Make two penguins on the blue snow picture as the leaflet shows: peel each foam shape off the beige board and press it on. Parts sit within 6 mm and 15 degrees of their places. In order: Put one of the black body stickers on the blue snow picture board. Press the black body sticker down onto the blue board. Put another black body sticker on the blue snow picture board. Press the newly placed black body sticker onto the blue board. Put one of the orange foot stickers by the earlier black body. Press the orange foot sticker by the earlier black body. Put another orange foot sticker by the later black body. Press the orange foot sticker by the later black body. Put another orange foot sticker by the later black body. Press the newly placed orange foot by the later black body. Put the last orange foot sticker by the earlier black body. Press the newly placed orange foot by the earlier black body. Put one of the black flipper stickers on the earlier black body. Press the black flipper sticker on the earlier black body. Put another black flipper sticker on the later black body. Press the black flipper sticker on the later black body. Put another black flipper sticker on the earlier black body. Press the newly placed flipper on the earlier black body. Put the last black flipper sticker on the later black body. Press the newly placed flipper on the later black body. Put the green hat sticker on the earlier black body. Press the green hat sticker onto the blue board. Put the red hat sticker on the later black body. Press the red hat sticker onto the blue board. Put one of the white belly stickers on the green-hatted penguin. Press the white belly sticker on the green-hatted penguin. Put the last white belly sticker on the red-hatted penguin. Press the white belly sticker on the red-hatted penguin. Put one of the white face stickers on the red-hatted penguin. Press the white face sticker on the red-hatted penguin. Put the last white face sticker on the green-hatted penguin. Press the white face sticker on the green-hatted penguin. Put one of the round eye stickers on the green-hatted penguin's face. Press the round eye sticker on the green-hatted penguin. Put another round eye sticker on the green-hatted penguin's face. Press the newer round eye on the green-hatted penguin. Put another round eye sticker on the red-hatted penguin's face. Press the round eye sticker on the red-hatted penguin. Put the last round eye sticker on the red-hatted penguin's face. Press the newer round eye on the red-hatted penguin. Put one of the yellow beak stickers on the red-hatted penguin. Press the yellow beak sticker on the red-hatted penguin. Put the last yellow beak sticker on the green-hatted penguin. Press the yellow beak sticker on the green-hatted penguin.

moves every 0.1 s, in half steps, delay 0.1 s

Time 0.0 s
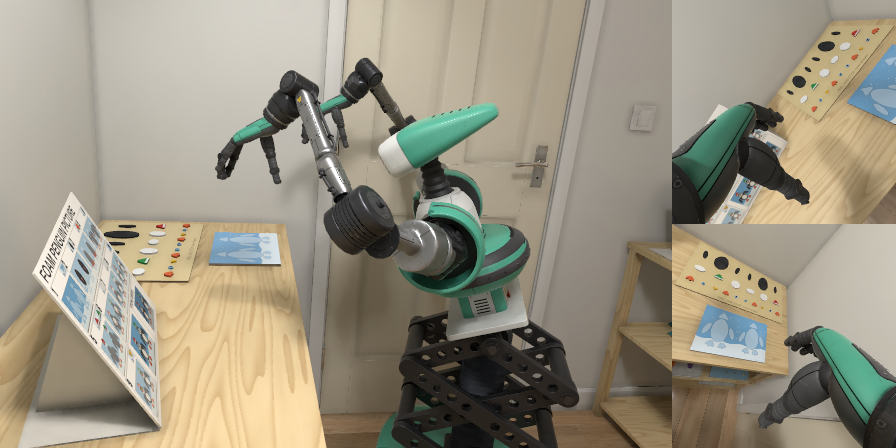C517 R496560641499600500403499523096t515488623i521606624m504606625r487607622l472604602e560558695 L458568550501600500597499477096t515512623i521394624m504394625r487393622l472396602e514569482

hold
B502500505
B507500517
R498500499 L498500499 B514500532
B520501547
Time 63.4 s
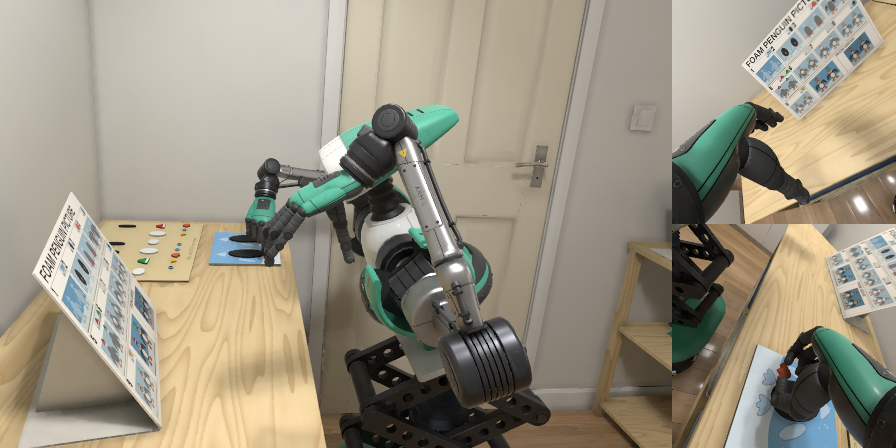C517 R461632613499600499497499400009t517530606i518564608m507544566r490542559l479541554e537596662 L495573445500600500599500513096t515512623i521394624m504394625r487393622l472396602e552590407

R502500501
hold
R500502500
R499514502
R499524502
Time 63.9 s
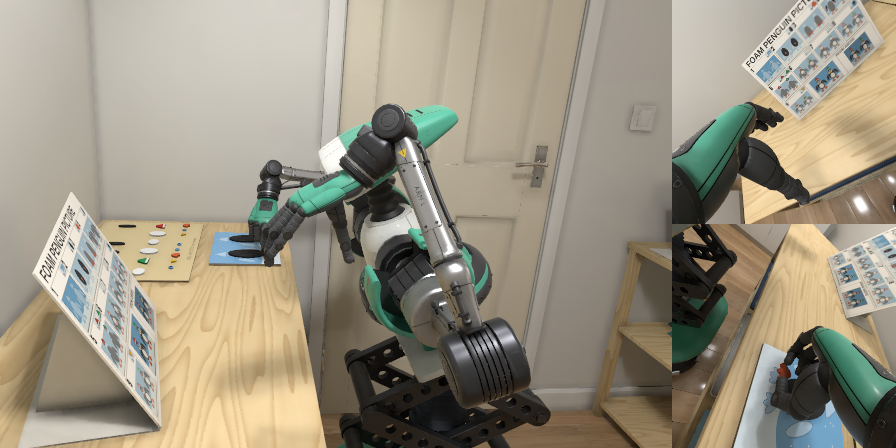C517 R462632613500600499497499400009t517530606i518564608m507544566r490542559l479541554e538596662 L494573445500600500599500513096t515512623i521394624m504394625r487393622l472396602e552590407

R502526501
R500520500
R500516500
R500510500
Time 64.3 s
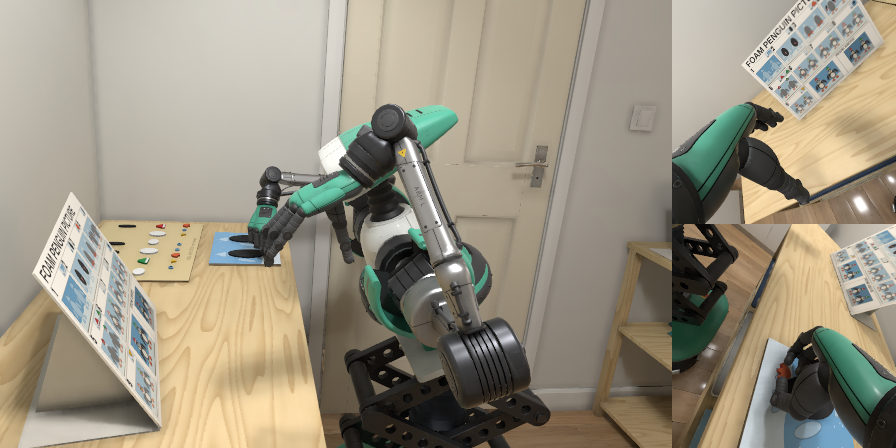C517 R461637613500600499497499400009t517530606i518564608m507544566r490542559l479541554e538595662 L494573445500600500599500513096t515512623i521394624m504394625r487393622l472396602e552590407

R500504500
hold
Rt500501500i500499500
R500502500t500499500i500501500
Rt500498500i500502500
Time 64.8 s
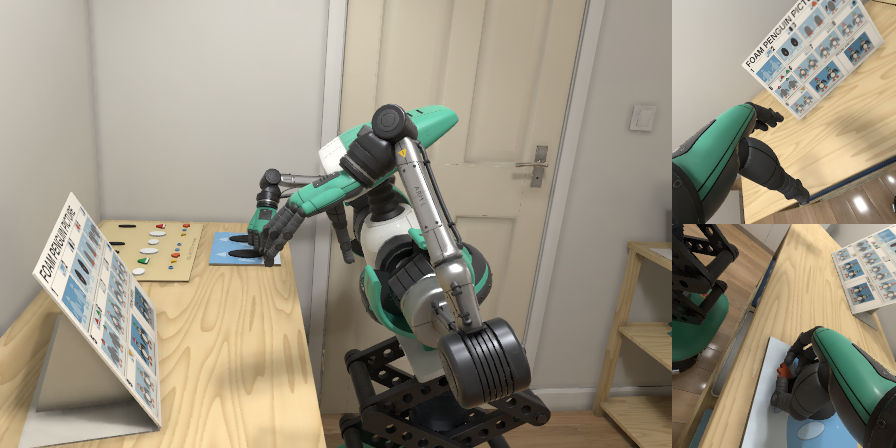C517 R461639613500600499497499400009t517530606i518564607m507544566r490542559l479541554e538595662 L494573445500600500599500513096t515512623i521394624m504394625r487393622l472396602e552590407

Rt500497500i500503500
hold
R500498500503500499500m500500501r500500501l500500501
R500486500507500500500t500499500i500501500m500499504r500499503
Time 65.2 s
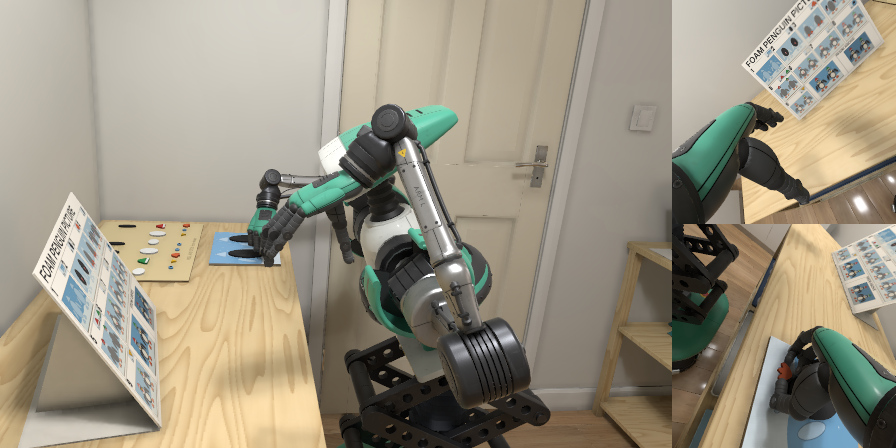C517 R461639613500600499497499400013t517527606i518567607m507544566r490542559l479541554e538595662 L494573445500600500599500513096t515512623i521394624m504394625r487393622l472396602e552590407

R501476503513500499500m500500505r500499505l500500503
R499480516513500499500m500500505r500499505l500500502
R496492531510500500500m500500504r500499503
R498502525r500500502l500500502
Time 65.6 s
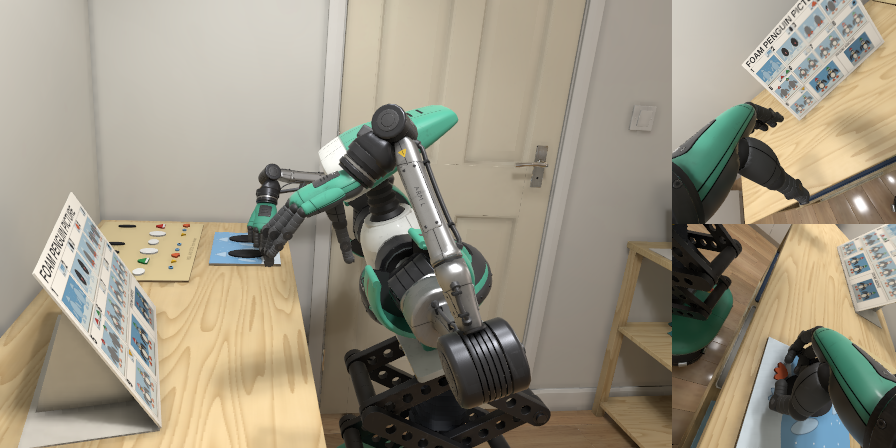C517 R461636615500600506497506400014t517526606i518567607m507544571r490540564l478541556e537595662 L494573445500600500599500513096t515512623i521394624m504394625r487393622l472396602e552590407

R499508509503500499500
R500512500
R500510500l500499501
R502508501
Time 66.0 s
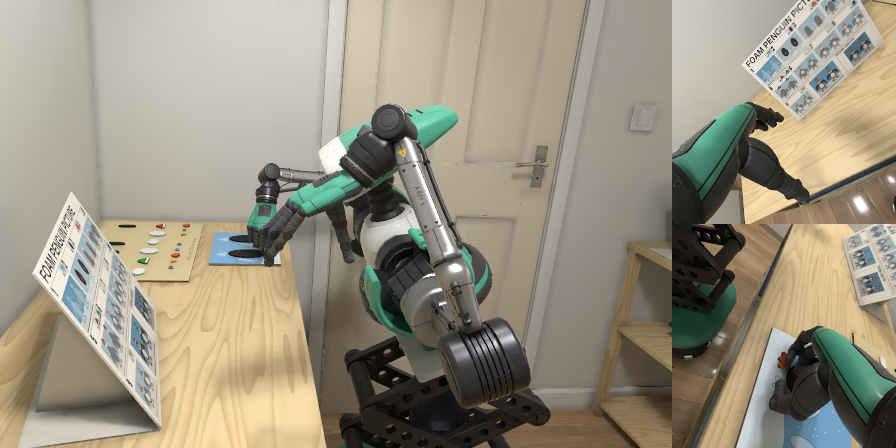C517 R461637618501600509497509400014t517526606i518567607m507544574r490540566l478541558e537595662 L494573445500600500599500513096t515512623i521394624m504394625r487393622l472396602e552590407

R500508500l501499501
R500508500
Ri499501502
hold
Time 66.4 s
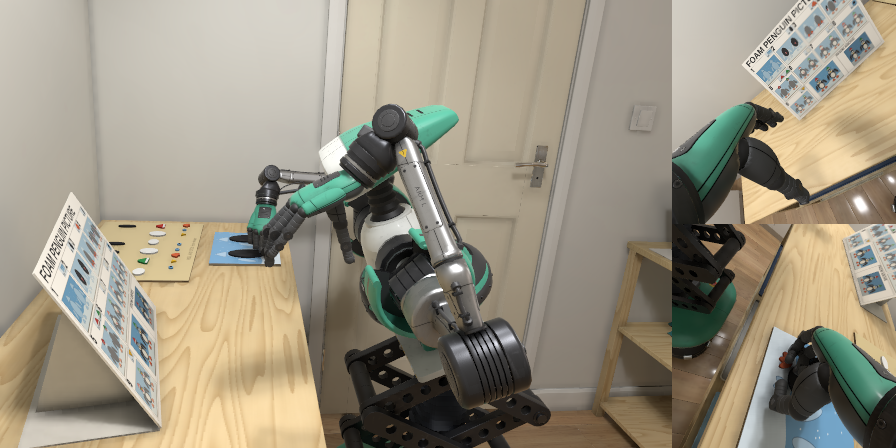C517 R461638618501600508497508400014t517526606i518566606m507544574r490540566l479539559e537595662 L494573445500600500599500513096t515512623i521394624m504394625r487393622l472396602e552590407

hold
R501494503i499502503
R496480502t500498501i499504503
R485470497t500498500
R468464493499500502500i500501499
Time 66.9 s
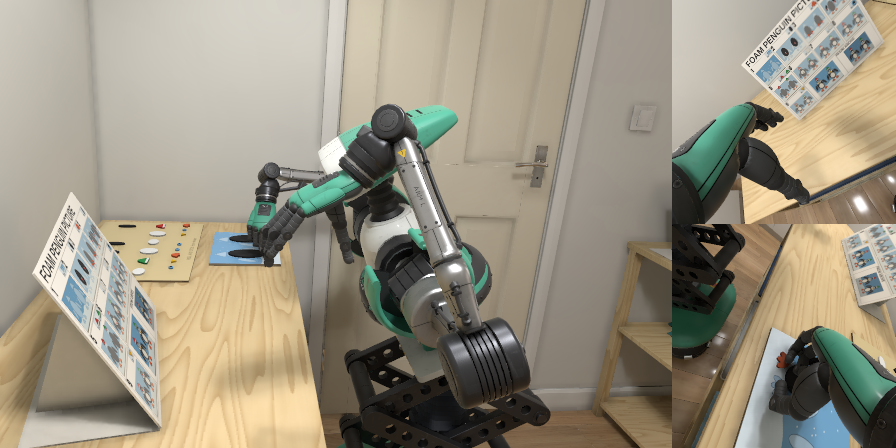C517 R460635618501600509497509400016t517525607i517569609m507544574r490540566l479539559e537595662 L494573445500600500599500513096t515512623i521394624m504394625r487393622l472396602e552590407

R441466487497498501500
R418472483
R404482481497498501500
R403488480496498502500
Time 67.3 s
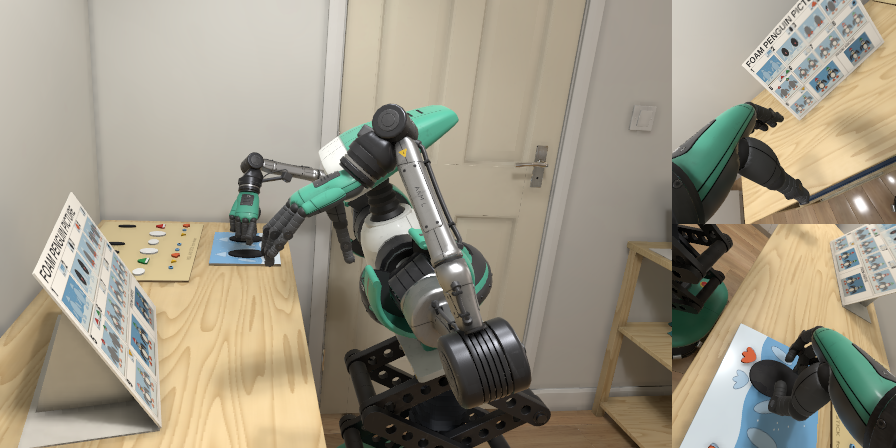C517 R446629615501600507498507400017t517524606i517570608m507544574r490540566l479539559e523595662 L494573445500600500599500513096t515512623i521394624m504394625r487393622l472396602e552590407

R403492480496498502500
R403496480497498501500e405500469
R401500481497496501500e406496460
R401502481496496502500e412496455
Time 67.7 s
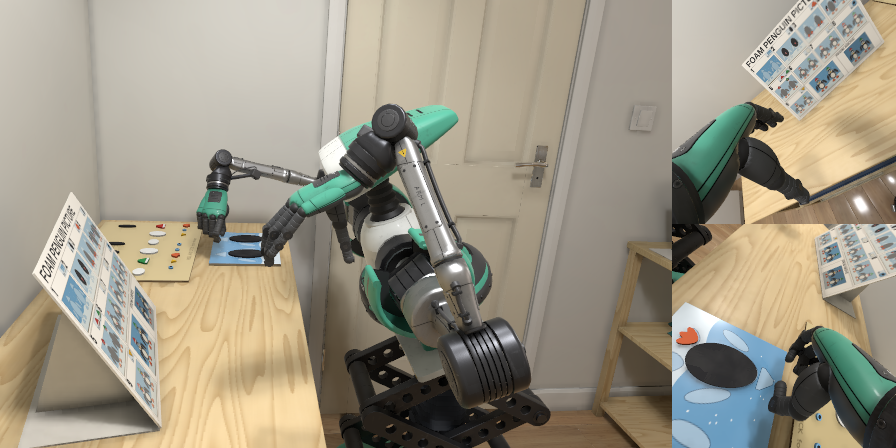C517 R423627610501600503500503400017t517524606i517570608m507544574r490540566l479539559e497596655 L494573445500600500599500513096t515512623i521394624m504394625r487393622l472396602e552590407

R403510480496498502500
R407514480496498502500
R425522485
R448526491
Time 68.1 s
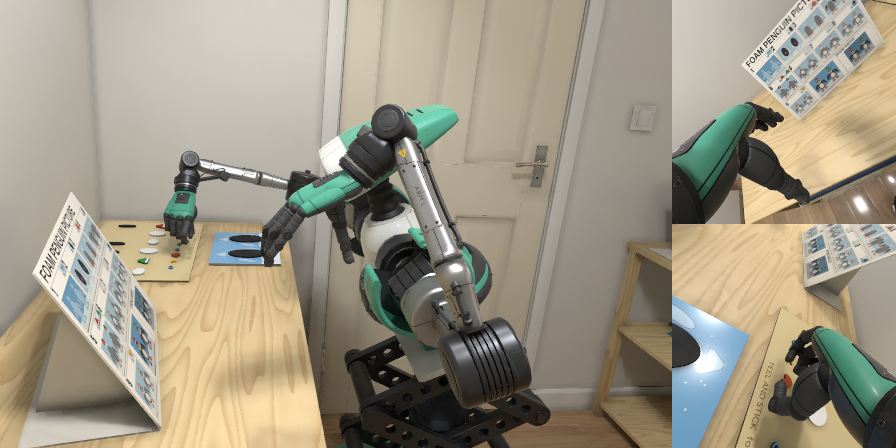C517 R406629606501600500502500400017t517524606i517570608m507544574r490540566l479539559e483596646 L494573445500600500599500513096t515512623i521394624m504394625r487393622l472396602e552590407

R475516498501500503500
hold
hold
R500500500
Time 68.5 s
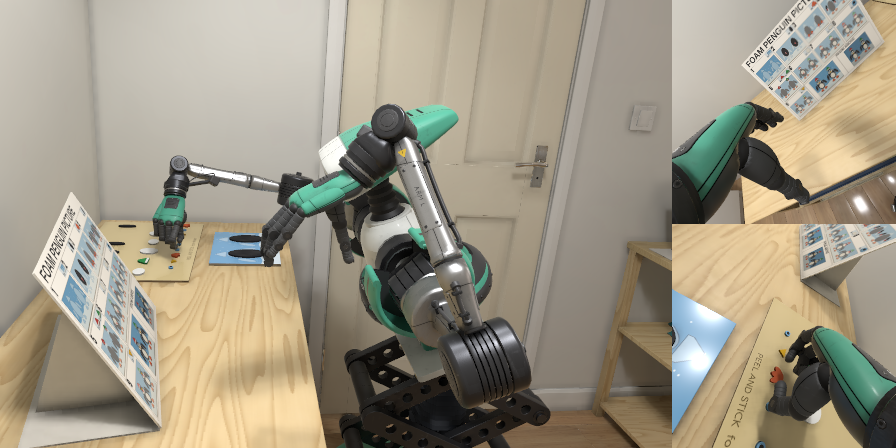C517 R401632605500600500502500400017t517524606i517570608m507544574r490540566l479539559e477597641 L494573445500600500599500513096t515512623i521394624m504394625r487393622l472396602e552590407

R500502500
R498512499499500502500
R498522499
R500526500
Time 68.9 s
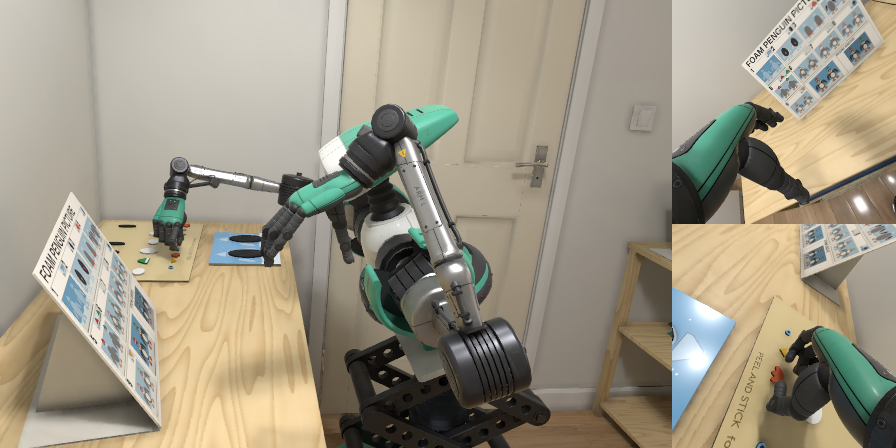C517 R400634605500600500502500400017t517524606i517570608m507544574r490540566l479539559e477598641 L494573445500600500599500513096t515512623i521394624m504394625r487393622l472396602e552590407

R500522500
R500516500
R501510498
hold
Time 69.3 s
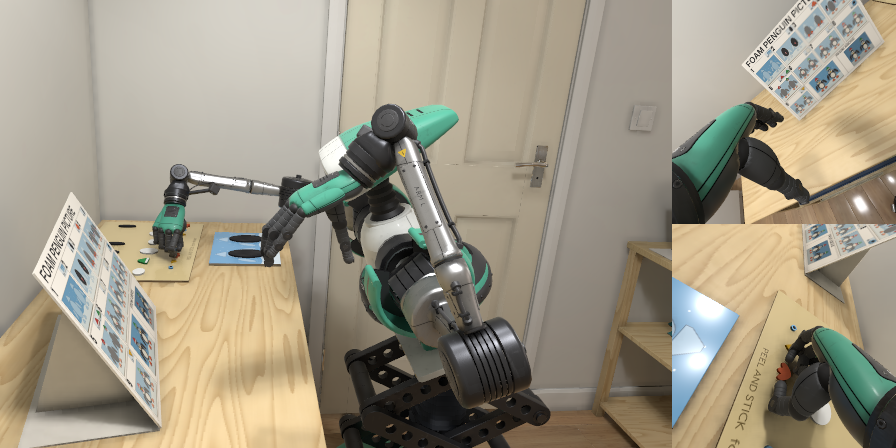C517 R400639605500600500502500400017t517524606i517570608m507544574r490540566l479539559e478600641 L494573445500600500599500513096t515512623i521394624m504394625r487393622l472396602e552590407

R500502500
Rt500503501i501497500
Rt500508501i501491500
Rt500506500i500498499
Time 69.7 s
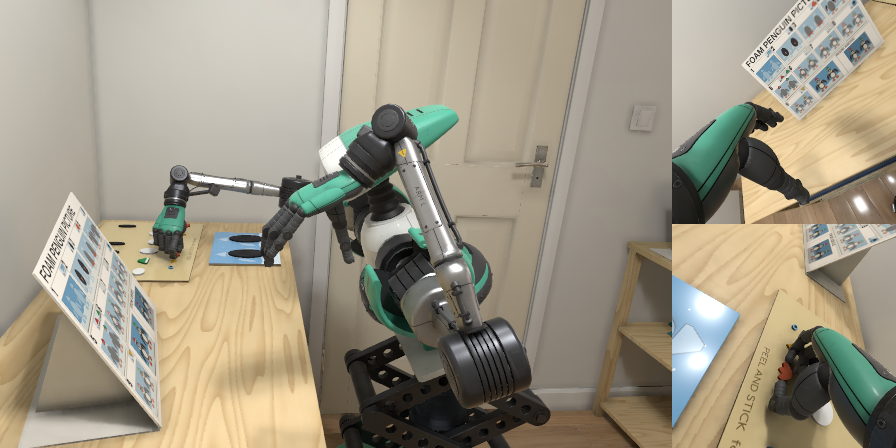C517 R400639605500600500502500400015t517526607i517568608m507544574r490540566l479539559e478600641 L494573445500600500599500513096t515512623i521394624m504394625r487393622l472396602e552590407

R502498501t500501498i500498498m500500498r500500498l500500499
Rt500500498m500500497r500500497l500500497
Rt500500499i500497499m500500497
Rt500501500m500500497r500500497l501500498
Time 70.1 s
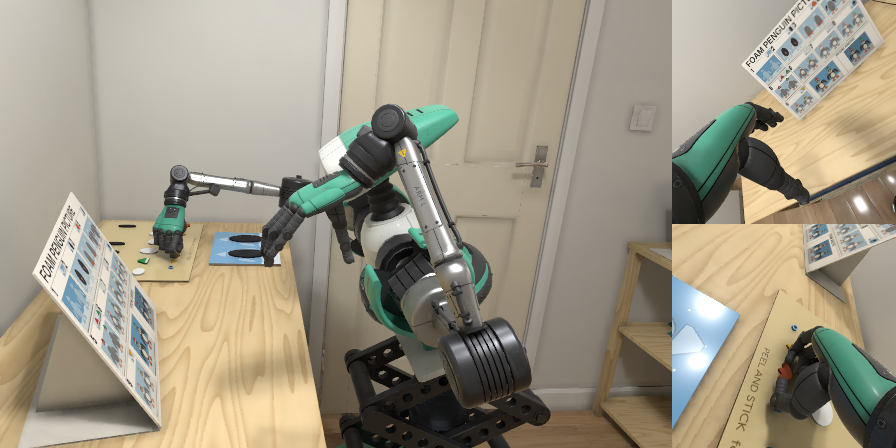C517 R400639605500600500502500400011t517529605i517566607m507544571r490540564l478540557e478600641 L494573445500600500599500513096t515512623i521394624m504394625r487393622l472396602e552590407

Rm500500497r500500497l501501498
Rt500502500i500497499m500500497l500501498
R500498500m500500497r500501498l500501498
R500496500
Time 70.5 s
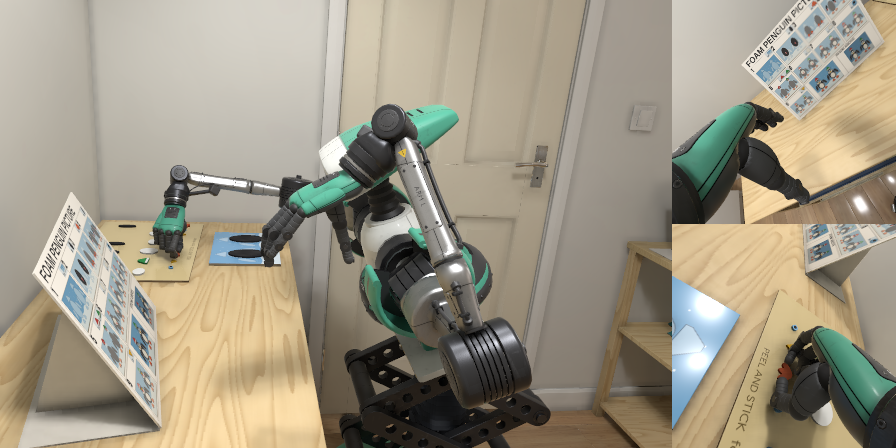C517 R400639605500600500502500400010t517530606i517566607m507544568r490540561l479540555e478600641 L494573445500600500599500513096t515512623i521394624m504394625r487393622l472396602e552590407

R500494500i500497499r500501499
R500492500r500501499
R500488500t500502499
R504484501t500503499i500497500
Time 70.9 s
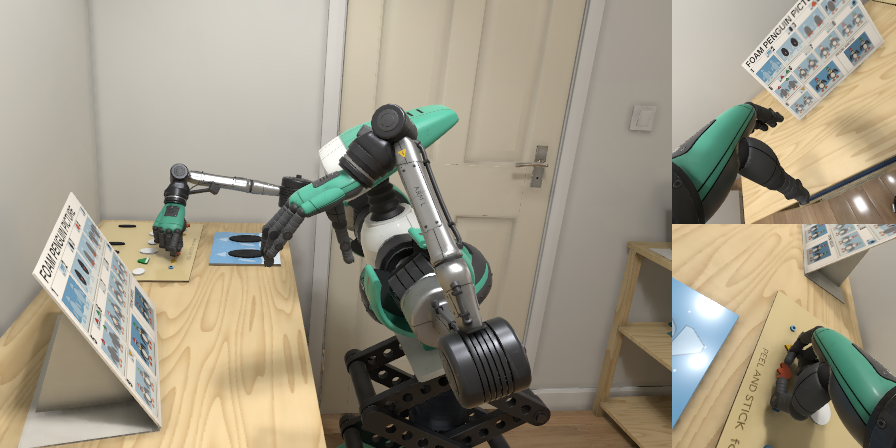C517 R400638605499600500502500400010t517529606i518564607m507544566r490541559l478541554e478599641 L494573445500600500599500513096t515512623i521394624m504394625r487393622l472396602e552590407

R517476504500498500500
R532468510500494500500
R558466518498490499500e543484536
R582470525498488499500
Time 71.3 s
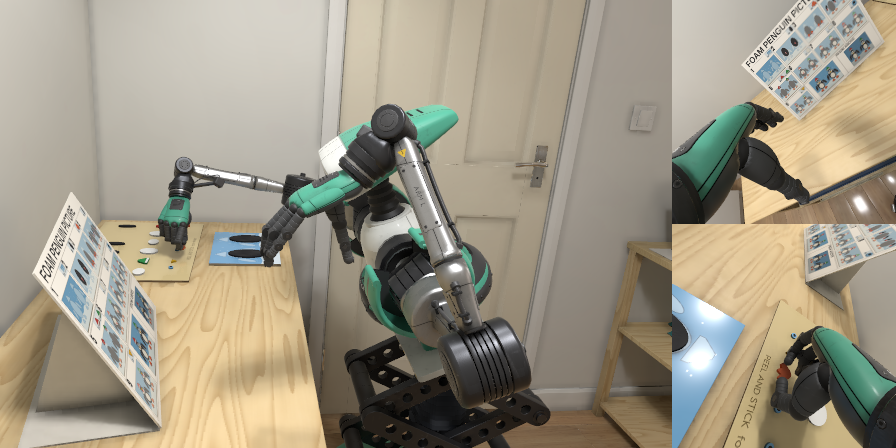C517 R405632606499600500505500400009t517530606i518564608m507544566r490542559l478541554e480598643 L494573445500600500599500513096t515512623i521394624m504394625r487393622l472396602e552590407

R595478528498488499500
R599486529500486500500t501504499i501497499
R599490529498486499500
R599494529499486497500
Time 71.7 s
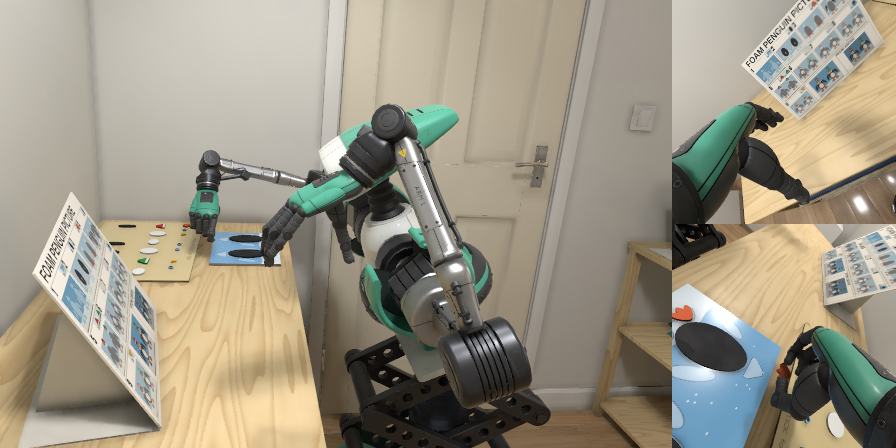C517 R425628612498600500515500401009t517530606i518564608m507544566r490542559l478541554e495597654 L494573445500600500599500513096t515512623i521394624m504394625r487393622l472396602e552590407

R599498529499486497500
R599500529499486497500
R597506528498486499500
R593512527498486499500
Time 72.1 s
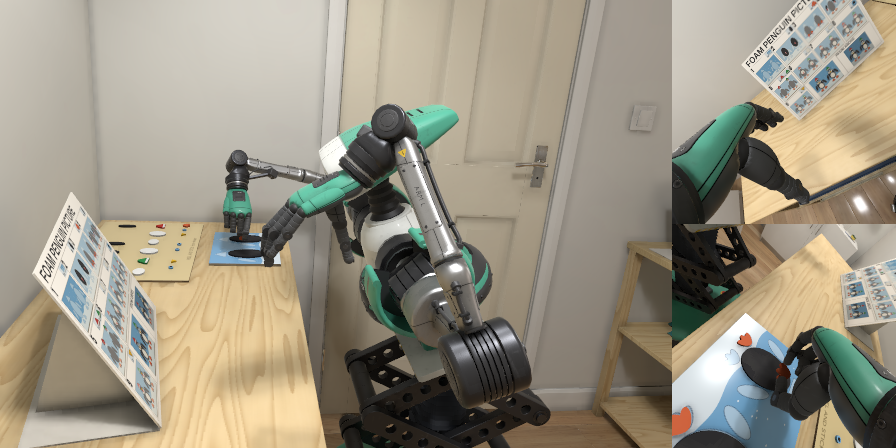C517 R446628618499600500524500403008t518530606i518564608m507544566r490542559l479541554e513596661 L494573445500600500599500513096t515512623i521394624m504394625r487393622l472396602e552590407

R575518522499488497500
R553522514499492497500e547502503
R526516508
R508506503
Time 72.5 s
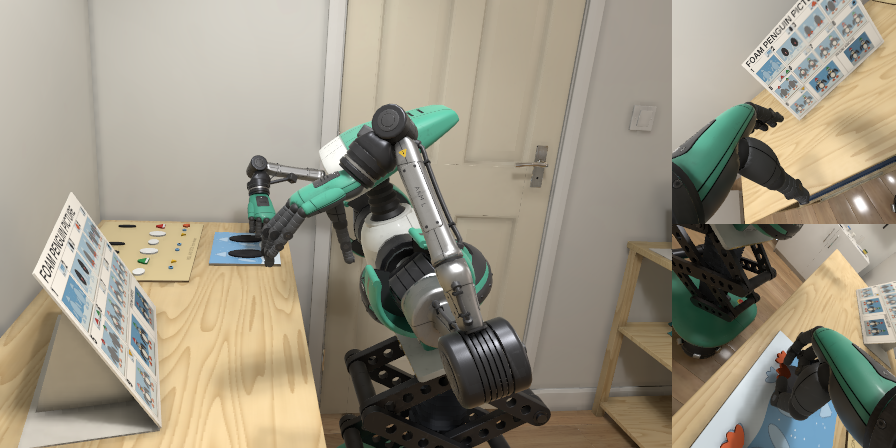C517 R460632622499600499531500405008t518530606i518564608m507544566r490542559l479541554e528595662 L494573445500600500599500513096t515512623i521394624m504394625r487393622l472396602e552590407

hold
hold
R499512502
R498522503499500497500
R499524504
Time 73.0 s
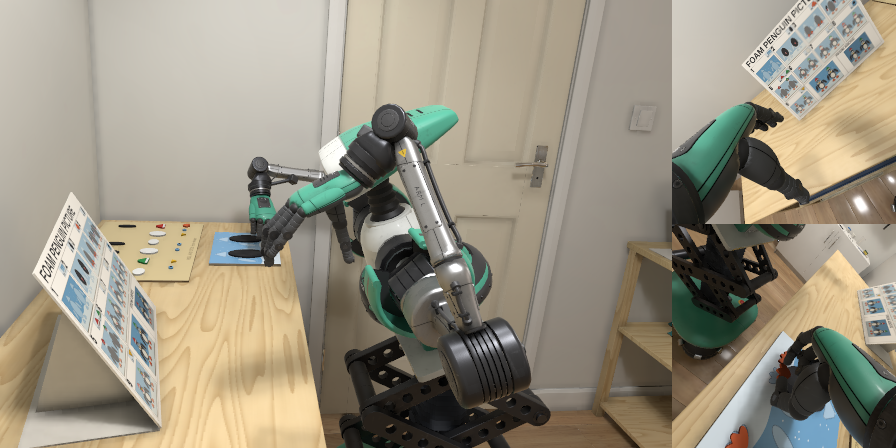C517 R460633622500600499531500405008t518530606i518564608m507544566r490542559l479541554e529595662 L494573445500600500599500513096t515512623i521394624m504394625r487393622l472396602e552590407

R499520502
R500516500
R500510500
hold
